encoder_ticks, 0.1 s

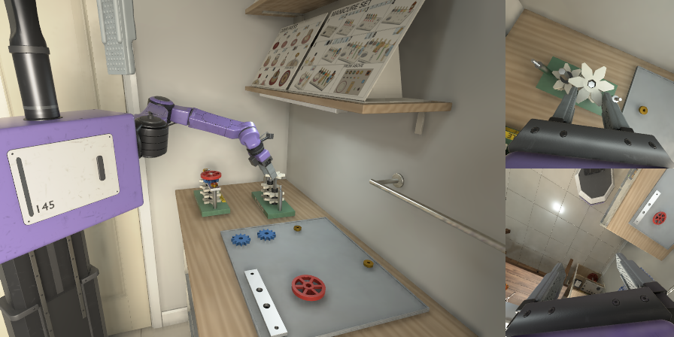R joints 157 -1 16 49 48 -139 67, 508 -165 581, 0 0 -100, 0 100 0, 94. L joints 78 140 84 108 60 57 25, 173 751 170, 23 45 -86, 89 -45 1, 46. Torso joints 833. Base. Camera 764 -285 572, -52 80 -30, 84 55 1
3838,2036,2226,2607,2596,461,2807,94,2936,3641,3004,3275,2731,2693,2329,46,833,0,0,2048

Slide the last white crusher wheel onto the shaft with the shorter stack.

3837,2036,2226,2606,2597,460,2808,94,2949,3630,2970,3267,2714,2670,2349,36,833,0,0,2048
